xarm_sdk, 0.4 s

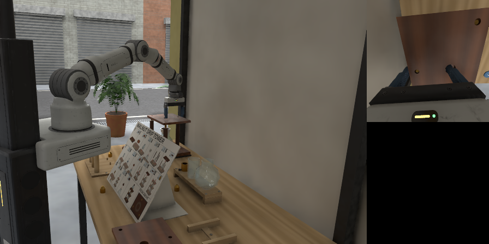R 777 66 927, 0 -1 -100, -91 42 0, 94. Base. Camera -591 -984 1293, 79 57 -22, 59 -81 3
arm.set_servo_cartesian([777.4, 65.6, 927.2, -179.8, -0.5, -115.0])
arm.set_gripper_position(725)
base.move(0.0, 0.0, 0.0)

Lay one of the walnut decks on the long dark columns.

arm.set_servo_cartesian([777.3, 65.9, 918.8, -180.0, -0.4, -115.0])
arm.set_gripper_position(652)
base.move(0.2, 0.0, 0.0)
